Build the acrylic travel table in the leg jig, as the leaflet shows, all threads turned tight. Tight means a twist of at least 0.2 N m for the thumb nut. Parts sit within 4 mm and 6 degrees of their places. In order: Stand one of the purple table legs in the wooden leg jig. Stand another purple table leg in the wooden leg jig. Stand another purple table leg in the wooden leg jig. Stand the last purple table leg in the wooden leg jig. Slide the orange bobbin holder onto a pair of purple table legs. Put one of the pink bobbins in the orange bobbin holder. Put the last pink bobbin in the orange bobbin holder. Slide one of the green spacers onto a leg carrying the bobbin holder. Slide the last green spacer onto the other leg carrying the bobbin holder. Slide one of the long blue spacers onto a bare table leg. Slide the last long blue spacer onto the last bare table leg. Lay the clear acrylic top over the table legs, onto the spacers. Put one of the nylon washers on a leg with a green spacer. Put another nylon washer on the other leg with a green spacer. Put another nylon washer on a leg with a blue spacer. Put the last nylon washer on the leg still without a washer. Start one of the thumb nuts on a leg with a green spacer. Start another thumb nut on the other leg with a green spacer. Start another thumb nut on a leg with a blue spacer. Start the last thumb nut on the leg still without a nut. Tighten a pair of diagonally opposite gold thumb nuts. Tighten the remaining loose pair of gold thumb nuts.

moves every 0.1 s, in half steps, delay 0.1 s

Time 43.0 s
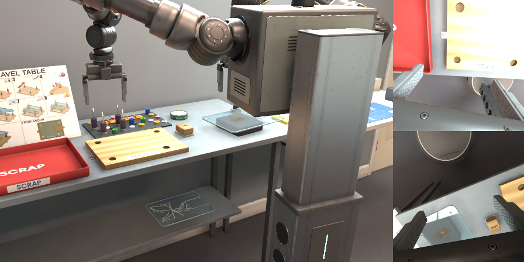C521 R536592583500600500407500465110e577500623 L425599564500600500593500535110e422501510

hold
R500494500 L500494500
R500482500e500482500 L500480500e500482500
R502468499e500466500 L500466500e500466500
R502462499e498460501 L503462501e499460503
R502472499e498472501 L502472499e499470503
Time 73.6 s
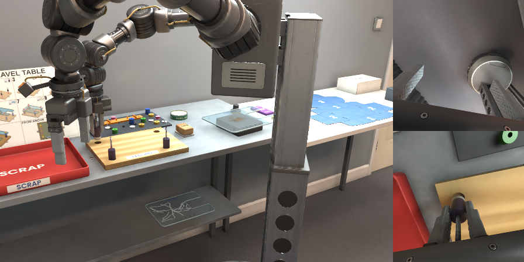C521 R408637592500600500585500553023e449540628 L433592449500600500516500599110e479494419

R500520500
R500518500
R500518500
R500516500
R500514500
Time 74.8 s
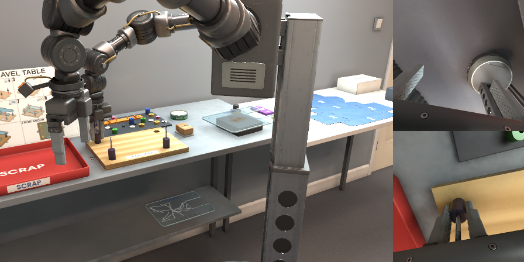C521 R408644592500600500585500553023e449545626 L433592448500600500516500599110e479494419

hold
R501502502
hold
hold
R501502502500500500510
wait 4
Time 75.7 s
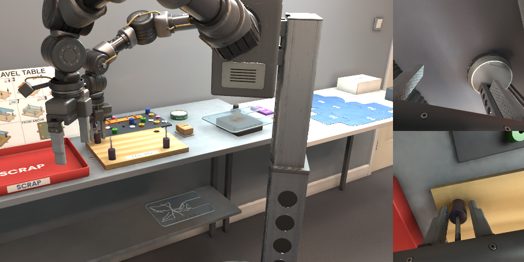C521 R408645592500600500585500553033e449545627 L433592449500600500516500599110e479494419

hold
R500472500
R500442500
R500412500
R501404502e497426518
R495422515
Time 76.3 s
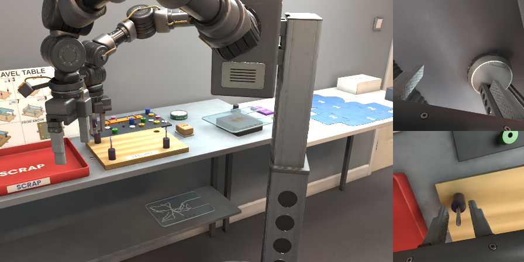C521 R408635592500600500585500553033e449538629 L433592449500600500516500599110e479494419

R491450530
R481478560
R472492587
R468502606
R467502611
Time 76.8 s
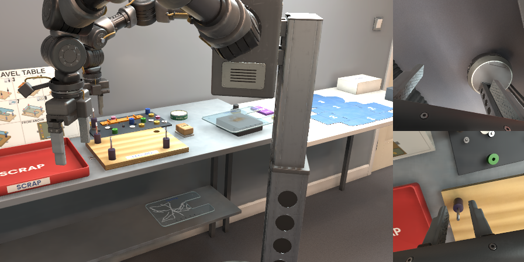C521 R404623605500600500585500553033e450529639 L433592448500600500516500599110e479494419

R467502611
R467502607
R474502586
R481502562
R489500535
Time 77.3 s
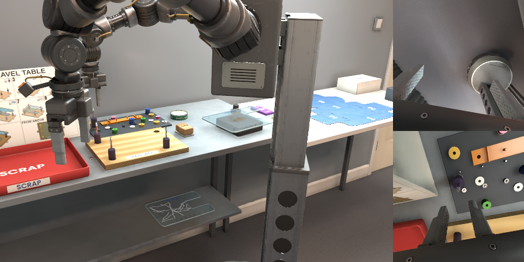C521 R396624630500600500585500553033e452531646 L433592449500600500516500599110e479494419

hold
hold
hold
hold
R500526500
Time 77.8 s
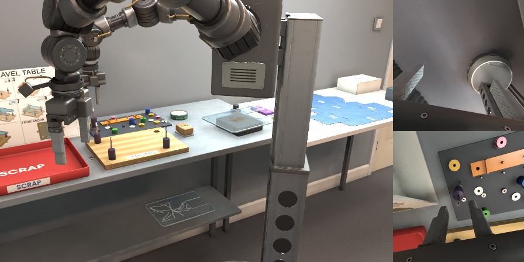C521 R395623633500600500585500553033e452531646 L433592448500600500516500599110e479494419

R500554500
R502580499
R499586498
R499572498
R500548500
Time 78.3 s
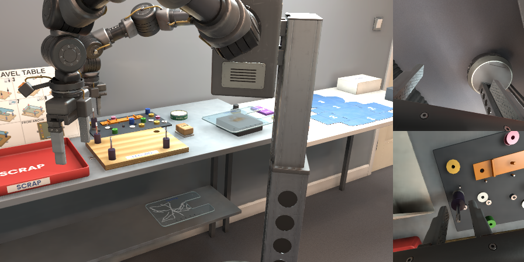C521 R395639633500600500585500553033e451544640 L433592449500600500516500599110e479494419

R501522502
hold
R500500500
hold
R500500500500500500485
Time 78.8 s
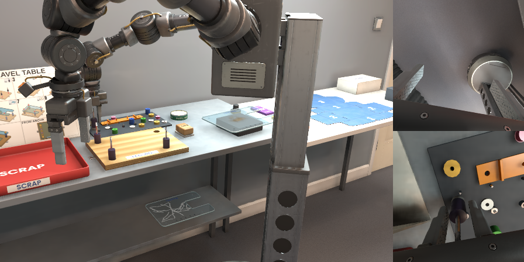C521 R395644633500600500585500553033e451546640 L433592449500600500516500599110e479494419

hold
hold
R500498500
hold
hold
R500500500500500500494
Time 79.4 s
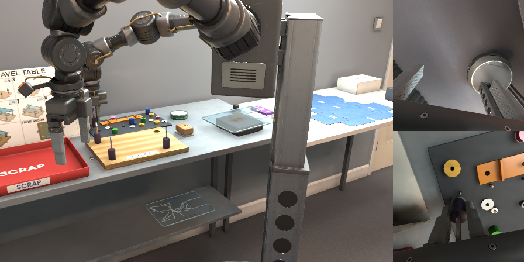C521 R395644633500600500585500553023e451546639 L433592449500600500516500599110e479494419

R502496499
R502478499
R507458500
R522460498
R544472495
R572484490
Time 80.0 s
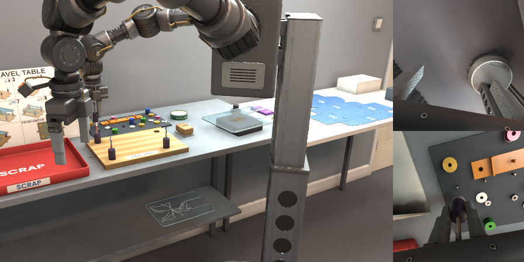C521 R399637632500600500585500553023e452539648 L433592448500600500516500599110e479494419

R595490484
R608494483
R612496483
R612500483
R614504481
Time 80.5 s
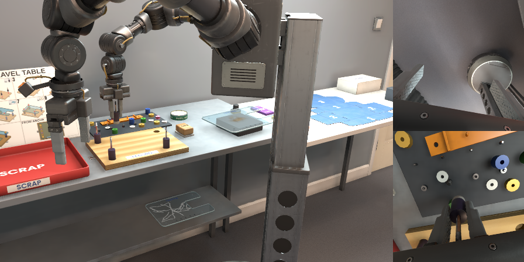C521 R422635629499600500585501553023e459536665 L433592449500600500516500599110e479494419

R613506480
R611508481
R611510481
R605510482e510512512
R588506486
